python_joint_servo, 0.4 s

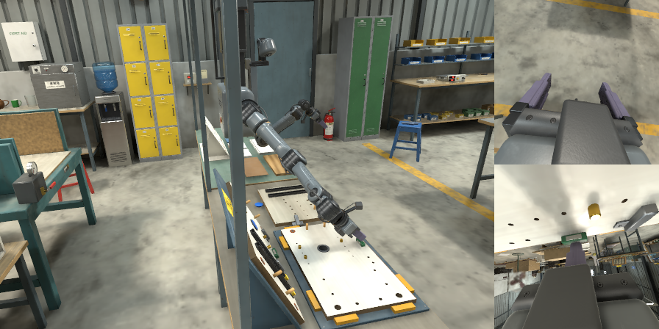R joints 42 40 95 46 0 -88 85, 367 -844 58, 71 2 -70, -3 100 0, 0. L joints 24 4 -2 108 8 -88 -7, 641 276 206, 69 7 -72, 2 -100 -7, 94. Torso joints 418. Base. Camera -229 -1850 821, 14 92 -37, 99 -17 -4
right.servo_j([0.737, 0.705, 1.656, 0.804, 0.003, -1.531, 1.488])
right.gripper.move(0.000)
left.servo_j([0.421, 0.078, -0.039, 1.879, 0.148, -1.535, -0.114])
left.gripper.move(0.094)
torso.move(0.418)
base.move(0.000, 0.000, 0.000)

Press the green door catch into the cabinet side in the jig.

right.servo_j([0.709, 0.670, 1.670, 0.804, 0.009, -1.516, 1.477])
left.servo_j([0.418, 0.078, -0.039, 1.878, 0.148, -1.530, -0.114])
torso.move(0.417)
